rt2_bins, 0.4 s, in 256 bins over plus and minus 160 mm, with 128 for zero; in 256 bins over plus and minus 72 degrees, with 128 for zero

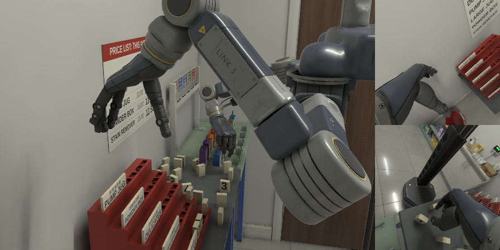R 418 -313 94, 0 0 -100, -78 63 0, 10, tips 15 29 124, 15 65 125, 6 44 75, -10 40 66, -21 39 60. L 373 417 412, 0 0 -100, -100 0 0, 96, tips 15 12 123, 21 -106 124, 4 -106 125, -13 -107 122, -28 -104 102. Base. Camera 44 961 610, 37 -88 -30, -92 -39 0

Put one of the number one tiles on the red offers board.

0 130 113 120 128 129 126 228 128 128 128 128 128 128 128 128 128 128 128 128 128 128 128 128 128 128 128 128 128 0 128 128 128 128 128 128 128 128 128 128 128 128 128 128 128 128 128 128
